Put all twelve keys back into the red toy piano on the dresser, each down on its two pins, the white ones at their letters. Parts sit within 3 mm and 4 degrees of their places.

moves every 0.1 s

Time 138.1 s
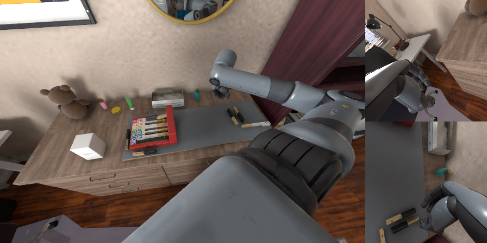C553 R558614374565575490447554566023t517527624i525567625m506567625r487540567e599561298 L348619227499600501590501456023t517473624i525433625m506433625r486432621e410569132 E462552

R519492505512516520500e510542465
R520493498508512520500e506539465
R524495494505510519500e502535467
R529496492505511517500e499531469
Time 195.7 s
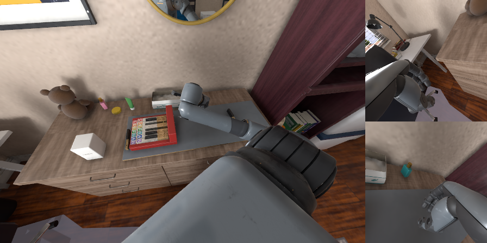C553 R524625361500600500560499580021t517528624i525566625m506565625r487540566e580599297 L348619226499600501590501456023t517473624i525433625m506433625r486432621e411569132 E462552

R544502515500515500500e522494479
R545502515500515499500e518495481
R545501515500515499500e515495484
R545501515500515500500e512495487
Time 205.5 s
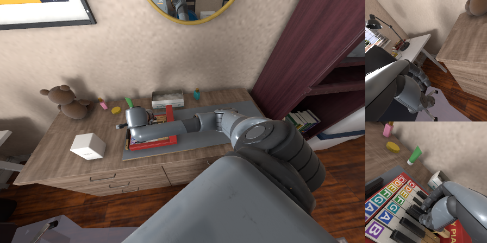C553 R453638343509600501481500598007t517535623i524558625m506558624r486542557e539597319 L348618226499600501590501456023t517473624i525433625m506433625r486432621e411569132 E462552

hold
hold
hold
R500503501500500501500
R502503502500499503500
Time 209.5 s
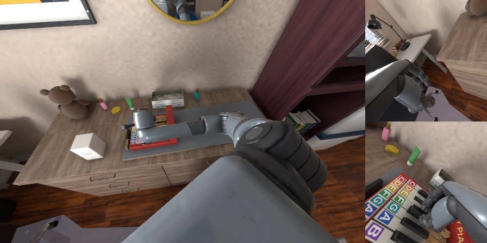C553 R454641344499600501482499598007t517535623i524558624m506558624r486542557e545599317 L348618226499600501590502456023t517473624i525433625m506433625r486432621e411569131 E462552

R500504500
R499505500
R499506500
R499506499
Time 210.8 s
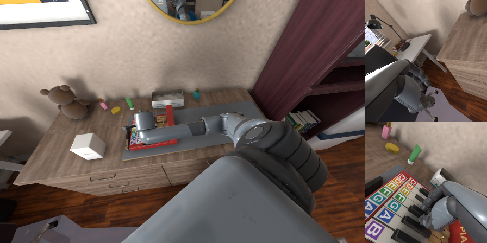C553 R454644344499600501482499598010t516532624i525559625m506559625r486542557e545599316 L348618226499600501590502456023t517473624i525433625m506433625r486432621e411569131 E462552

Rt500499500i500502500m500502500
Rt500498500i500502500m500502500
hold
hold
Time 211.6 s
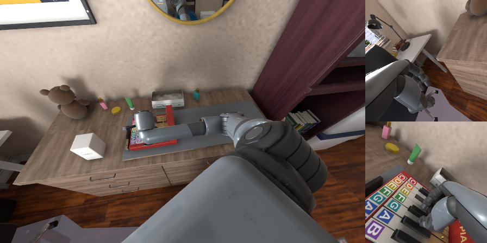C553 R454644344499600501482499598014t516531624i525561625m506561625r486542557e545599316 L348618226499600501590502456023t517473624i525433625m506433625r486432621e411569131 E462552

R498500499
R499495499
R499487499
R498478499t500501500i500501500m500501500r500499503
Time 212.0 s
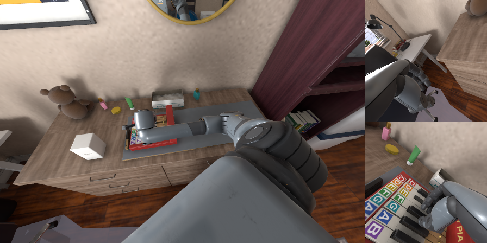C553 R454642344499600501482499598015t516530624i525561625m506561625r486542557e545599316 L348618226499600501590502456023t517473624i525433625m506433625r486432621e411569131 E462552

R498476500t500501500r500499505
R498482500i500501500m500501500r500499505e518489505
R498490499i500501500r500499505
Rr500499505
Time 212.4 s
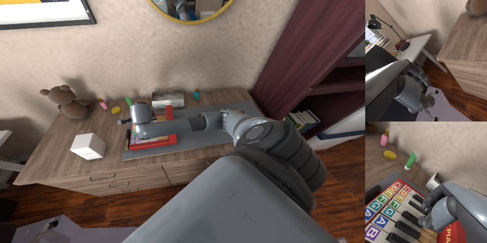C553 R454632344499600501482499598015t516531624i525562625m506562625r487541563e544596319 L348618226499600501590502456023t517473624i525433625m506433625r486432621e411569131 E462552

R498501500t500499500
hold
hold
Ri500502500
Rt500491502i501511503m500495496
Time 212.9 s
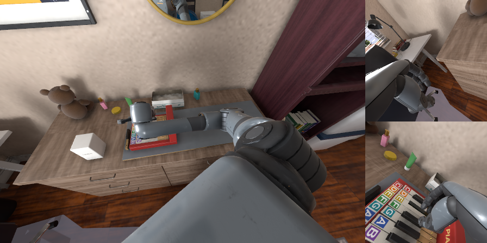C553 R454632344499600501482499598016t516530624i525563625m506563625r487540566e544596319 L348618226499600501590502456023t517473624i525433625m506433625r486432621e411569131 E462552

Rt500476502i502526503m500482478
Rt500464500i503534500m500482463
Rt501466497i503530496m500489459
Rm500498476
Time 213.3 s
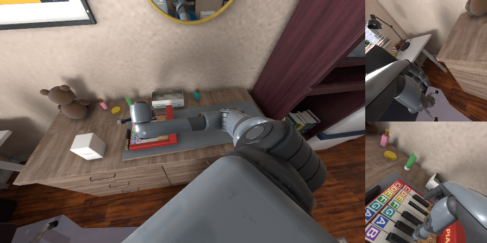C553 R454632344499600501482499598058t517497625i528598626m506543587r487540566e544596319 L348618226499600501590502456023t517473624i525433625m506433625r486432621e411569131 E462552

Rm500499490
Rm500501496
Rm500501497
R496502499499501500500t500504501i500495501
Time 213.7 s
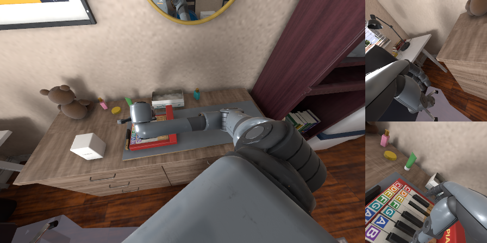C553 R454632344499600501482499598070t517488622i529605624m506543576r487540566e544596319 L348618226499600501590502456023t517473624i525433625m506433625r486432621e411569131 E462552

R490501499t500510501i499489501
R481501498500502500500i499492501
R469502497500504500500t499507500i499495500
R458505496500505500500t500503501i500497501
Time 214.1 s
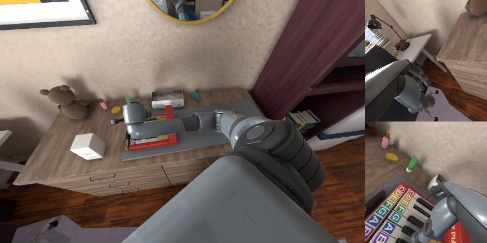C553 R447631343499600500485500599056t517498623i528595625m506544575r487540566e535598319 L347618226499600501590502456023t517473624i525433625m506433625r486432621e411569131 E462552

R450509495500505500500t500511502i499489501m500500498r500500499
R448515495500505500500t500503500i500499500m500500499r500500501e468498497
R453523495500505500500t500510500i500494500m500500498r500500499
R462526496500504501500t500516500i499487500m500500497r500500497
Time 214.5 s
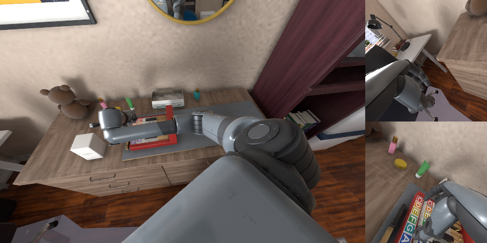C553 R426637340500600501493499600046t517505624i527590626m506544574r487540566e514597315 L348618226499600501590502456023t517473624i525433625m506433625r486432621e411569131 E462552

R474521498500503501500t499495499i500503499m500500501r500500501
R485514499t500490499r500500502
Rr500500502
hold
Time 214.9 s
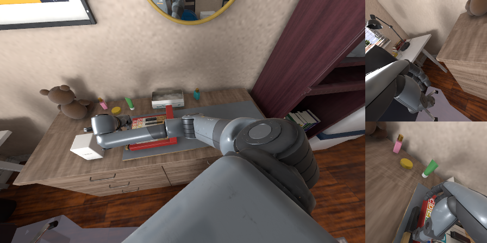C553 R419643339500600501496499600050t517502624i528592625m506544575r487540567e507597311 L348618226499600501590502456023t517473624i525433625m506433625r486432621e411569131 E462552

R498502500
hold
R497503499 L498502499
R498505499
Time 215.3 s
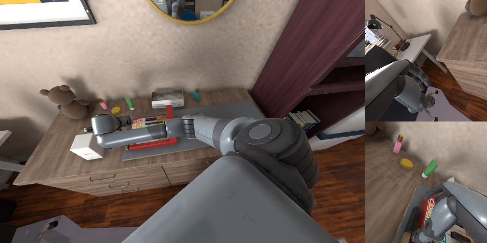C553 R419643339499600501496499600052t517500623i528592625m506544575r487540567e507597311 L348618226499600501590502456023t517473624i525433625m506433625r486432621e411569131 E462552

R499510499501500500500
R499515500501499500500
R499517500
R498515500
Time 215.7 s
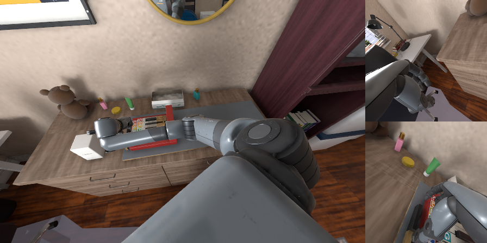C553 R419647339499600502495498600052t517500623i528592625m506544575r487540567e508599310 L348618226499600501590502456023t517473624i525433625m506433625r486432621e411569131 E462552

R498513500
R498509500
hold
hold
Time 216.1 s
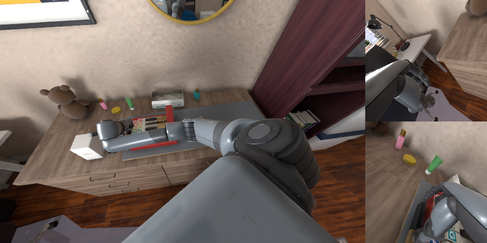C553 R419651339499600502495498600052t517500623i528592625m506544575r487540567e508599309 L348618226499600501590502456023t517473624i525433625m506433625r486432621e411569131 E462552

R499503500
hold
hold
hold
R498504500
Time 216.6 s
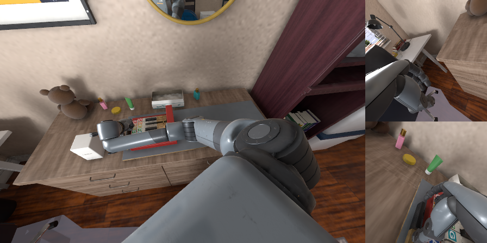C553 R420651339499600502495498600052t517500623i528592625m506544575r487540567e508600309 L348618226499600501590502456023t517473624i525433625m506433625r486432621e411569131 E462552

R498505500
R498506499
R498506499
R498506500
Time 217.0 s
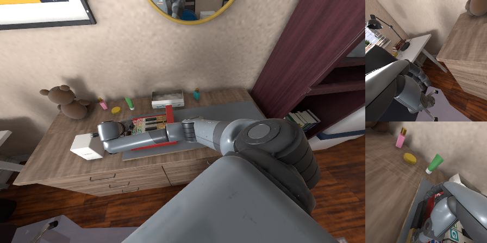C553 R419652339499600502495498600052t517500623i528592625m506544575r487540567e508600309 L348618226499600501590502456023t517473624i525433625m506433625r486432621e411569131 E462552

R498501499 L498501498500500500500 B500500500
R498500499
hold
R498502501
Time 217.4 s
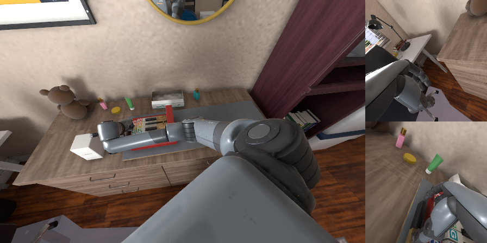C553 R420652339499600502495498600052t517500623i528592625m506544575r487540567e508600309 L348618225498600501590502456023t517473624i525433625m506433625r486432621e412569131 E462552

hold
hold
Rt500503500i500497500
R497502500t500508500i499492500
Rt500503500i500497500
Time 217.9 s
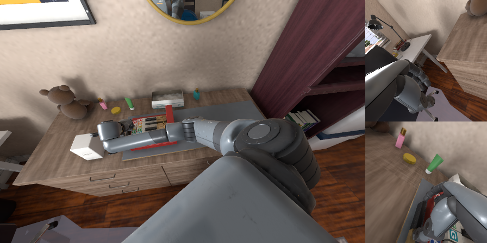C553 R419652339499600502495498600045t517505623i527587625m506544575r487540567e508600309 L348618225498600501590502456023t517473624i525433625m506433625r486432621e412569131 E462552

Rt500510500i499491500m500500499r500500499
Rt500503500i500496500m500499500r500501500
Rt500501500i500499500r500500501
Rt500508500i499491500m500500499r500500499
Rt501518499i499482498m500500497r500500497 L498502499
Rt502525498i498476497
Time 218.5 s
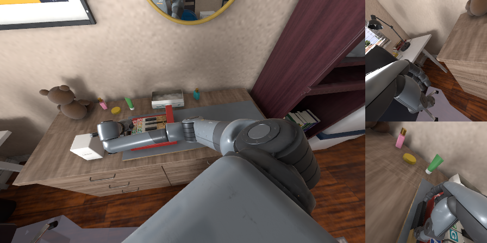C553 R419652339499600502495498600040t516507623i527584625m506544573r487541565e508600309 L348618225498600501590502456023t517473624i525433625m506433625r486432621e412569131 E462552

Rm500500497r500500497
Rt503526497i498476496m500500497r500500497
Rt504526497m500500497
Rm500500497r500500497
hold
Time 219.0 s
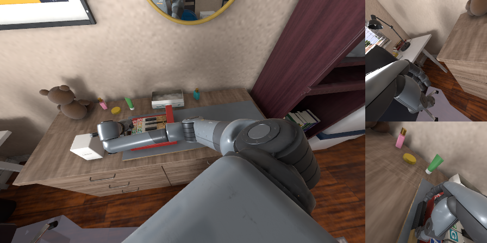C553 R419652339499600502495498600039t515508623i527584625m506544569r487541561e508600309 L348618225498600501590502456023t517473624i525433625m506433625r486432621e412569131 E462552

Rt505525497m500500497r500500497 L499502500
hold
Rm500500497r500501498
L498502500
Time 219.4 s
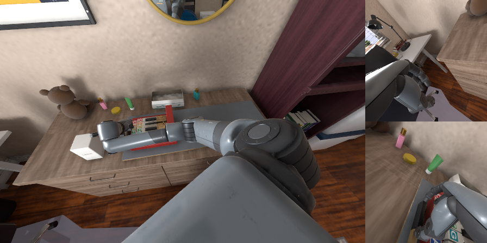C553 R419652339499600502495498600039t515508623i527584625m506544565r487541558e508600309 L348618225498600501590502456023t517473624i525433625m506433625r486432621e412569131 E462552

hold
R498501500t505525497m500501499r500501499
R498498500
R499492500
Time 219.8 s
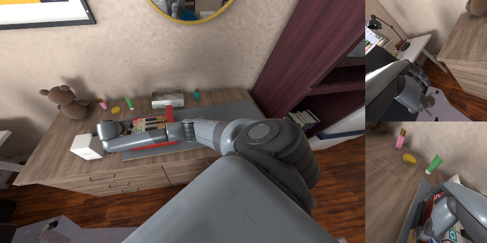C553 R419651339499600502495498600040t516508624i527584625m506544564r487542557e508600309 L348618225498600501590502456023t517473624i525433625m506433625r486432621e412569131 E462552

R500482500500498500500
R501473501500495499500
R505470503499489499500 L499502501
R508472505499482499500
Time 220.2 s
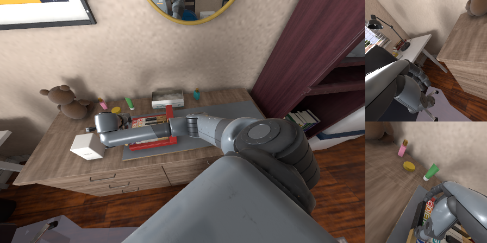C553 R422638340500600501482499598040t516508624i527584625m506545564r486542557e511598313 L348618225498600502590502456023t517473624i525433625m506433625r486432621e412569131 E462552

R512480507499478499500e550490524
R515489508499476499500
R516496508498475499500
R515500508498475499500 L498502499
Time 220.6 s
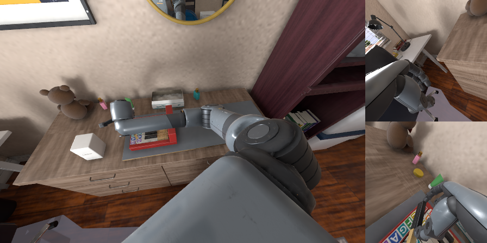C553 R427634343501600500452500588040t516508624i527584625m506545564r486542557e525594321 L348618225498600502590502456023t517473624i525433625m506433625r486432621e412569131 E462552

R515502508498476499500
R516502509499476499500
R516502509499476499500
R516502508499476499500e545478508
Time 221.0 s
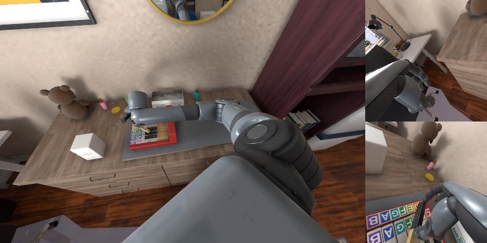C553 R436634348503600499420503561040t516508624i527584625m506545564r486542557e539589324 L348618225498600502590502456023t517473624i525433625m506433625r486432621e412569131 E462552

R516501509499475499500
R516501509499475498500
R515501508499476498500
R515502508499476498500
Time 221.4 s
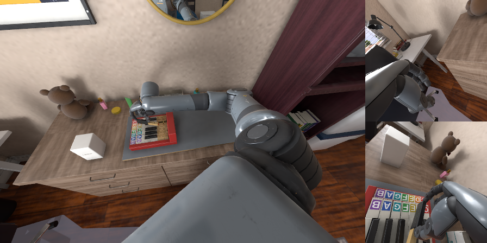C553 R443634351505600499405505532040t516508624i527584625m506545564r486542557e548580328 L348618225498600502590502456023t517473624i525433625m506433625r486432621e412569131 E462552

R514503507499477499500
R512504506499478499500
R508507504500483499500
R504509502500488499500
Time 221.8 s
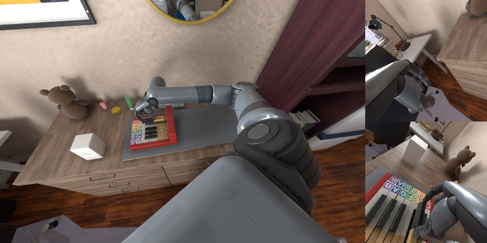C553 R449635354506600501400506498040t516508624i527584625m506545564r486542557e551575329 L348618225498600501590502456023t517473624i525433625m506433625r486432621e412569131 E462552

R502509500
R499505499500498499500
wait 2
R499501499
hold
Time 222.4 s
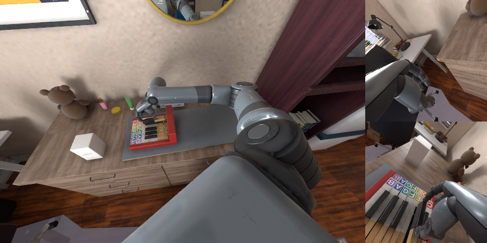C553 R449637355506600501400506495040t516508624i527584625m506545564r486542557e551575329 L348618225498600501590502456023t517473624i525433625m506433625r486432621e412569131 E462552

hold
R500502498t505525497
hold
hold
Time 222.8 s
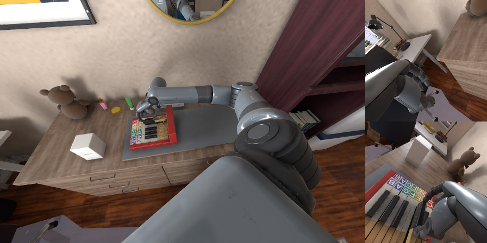C553 R450637354506600501400506495040t517508624i527584625m506545564r486542557e551575329 L348618225498600501590502456023t517473624i525433625m506433625r486432621e412569131 E462552

hold
R499504500
R501506501499500500500
R502507501
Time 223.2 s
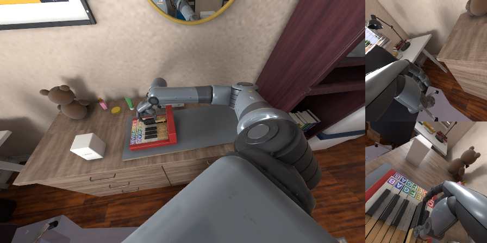C553 R450638355506600500400506495040t518508624i527584625m506545564r486542557e551575329 L348618225498600501590502456023t517473624i525433625m506433625r486432621e412569131 E462552

R501507502
R500506501
R499504499499500500500
hold
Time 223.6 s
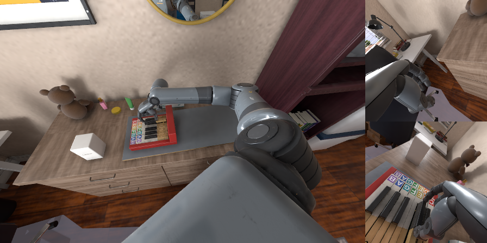C553 R451639356506600500400506495040t518508624i527584625m506545564r486542557e551576329 L348618225498600501590502456023t517473624i525433625m506433625r486432621e412569131 E462552

R498502498500500500500
hold
hold
R499501499
R499502500500499500500
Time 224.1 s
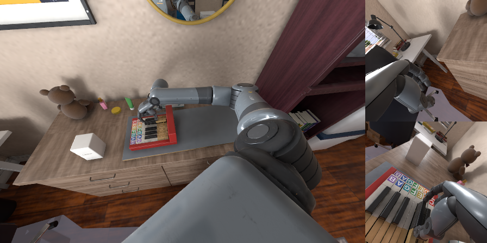C553 R451640355506600500400506495040t518508624i527584625m506545564r486542557e551576329 L348618225498600501590502456023t517473624i525433625m506433625r486432621e412569131 E462552

R499502500500498500500
R499504499
R499505499
R499506499500500500500
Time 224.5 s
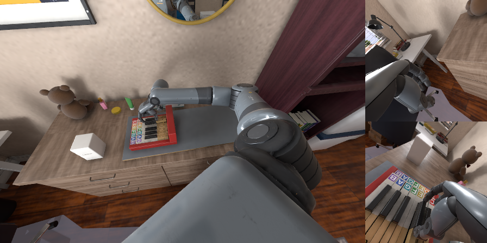C553 R451641356505600500400505493040t518508624i527584625m506545564r486542557e551576329 L348618225498600501590502456023t517473624i525433625m506433625r486432621e412569131 E462552

R499506499
R499506499
R499506499t502525497
R499506499500500501500
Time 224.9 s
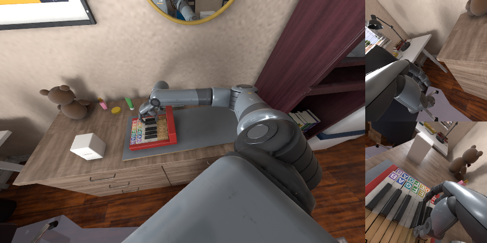C553 R451643356505600500400505493040t517508624i527584625m506545564r486542557e551577329 L348618225498600501590502456023t517473624i525433625m506433625r486432621e412569131 E462552

R499506499499500502500
R500505499499500503500
R500505499500500503500
R500506499500499503500
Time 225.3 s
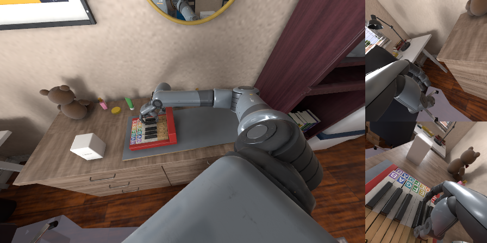C553 R451644356500600500400500494040t517508624i527584625m506545564r486542557e553578328 L348618225498600502590502456023t517473624i525433625m506433625r486432621e412569131 E462552

R500506499499499503500
hold
R499504499500500500500
hold
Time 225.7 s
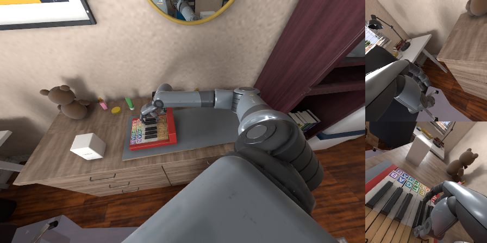C553 R451645356498600499400498494040t517508624i527584625m506545564r486542557e554579327 L348618225498600502590502456023t517473624i525433625m506433625r486432621e412569131 E462552

hold
R498501499500500500500
hold
hold
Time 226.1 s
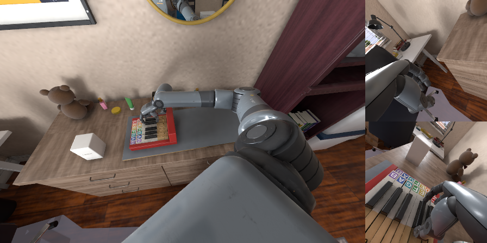C553 R451644356498600499400498494040t517508624i527584625m506545564r486542557e554579327 L348618225498600502590502456023t517473624i525433625m506433625r486432621e412569131 E462552

hold
Rt501522498i498479497
R499503499t500509500i499491500
R499504499t500499500i500501500
Rt500499500i500501500
Rt500498500i500501500
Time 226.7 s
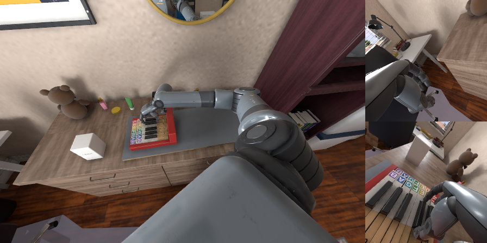C553 R451645356498600499400497494043t517506624i527586625m506545564r486542557e554579327 L348618225498600502590502456023t517473624i525433625m506433625r486432621e412569131 E462552

R498503498499499499500t500498500i500501500
Rt500497500i500502500
Ri500502500
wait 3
Rt500499500
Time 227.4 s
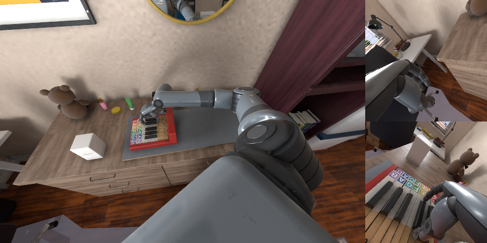C553 R451645356498600498400498493046t517504624i527588625m506545564r486542557e553579327 L348618225498600502590502456023t517473624i525433625m506433625r486432621e412569131 E462552

hold
R499498499
R499492499t500499500
R499481498t500501500i500501500m500499504r500499503
R500472497t500499500i500503500m500500506r500498506
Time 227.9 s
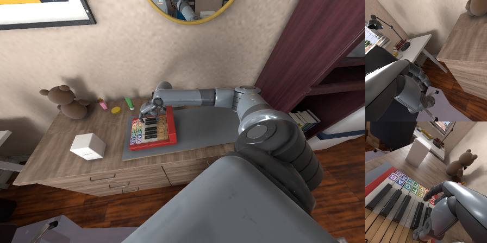C553 R451640356498600498400498493047t517503624i527588625m506544564r487542557e554577328 L348618225498600501590502456023t517473624i525433625m506433625r486432621e412569131 E462552

R503466492t500493500i501508500m500500506r500498507
R509464486t499487499i501513500m500500506r500499506
R514464480t500486498i501513499m500500505r500500504
R518467475i501508498m500500504
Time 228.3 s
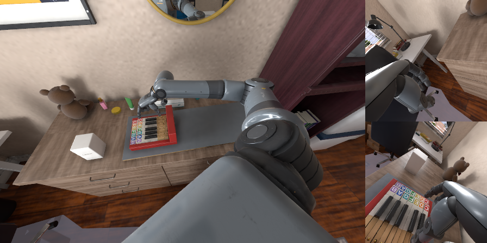C553 R456624351498600499400498493065t517492623i529602625m506544573r487540565e562569328 L348618225498600501590502456023t517473624i525433625m506433625r486432621e412569131 E462552

R515476477
R509486484r500500501
R503495492
hold
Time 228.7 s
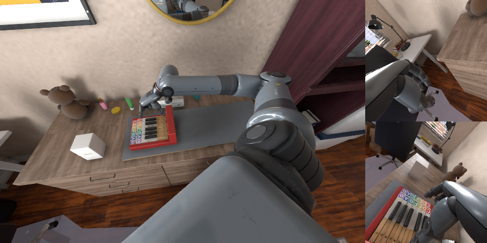C553 R461616345498600499400498493069t517487622i529601625m506544574r487540567e568563326 L348618225498600502590502456023t517473624i525433625m506433625r486432621e412569131 E462552

R498502499
R498502499
hold
hold
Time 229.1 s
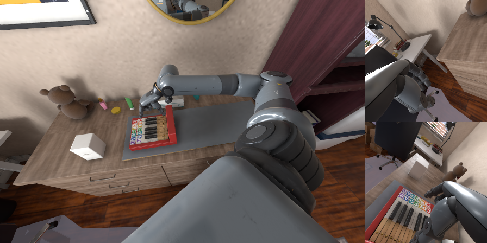C553 R461616345498600499400498493069t517487622i529601625m506544575r487540567e568563326 L348618225498600501590502456023t517473624i525433625m506433625r486432621e412569131 E462552

hold
hold
hold
hold
